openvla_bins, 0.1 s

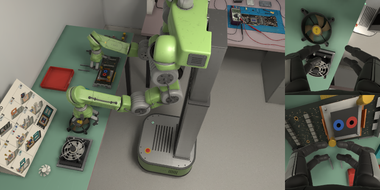R -296 -189 1670, -7 56 83, -35 76 -55, 20, tips 18 -18 131, 18 18 131, -18 17 131, -18 -18 130. L -299 144 1344, 0 58 82, 100 -5 3, 61, tips 18 38 141, 18 -38 140, -18 -39 140, -18 39 140. Base. Camera 1295, 0 -58 -82

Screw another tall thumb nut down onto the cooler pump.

128 130 127 128 104 93 39 128 128 128 128 128 128 128 128 128 128 128 128 128 128 128 128 128 128 124 128 128 128 128 128 128 128 128 128 128 128 128 128 128 128
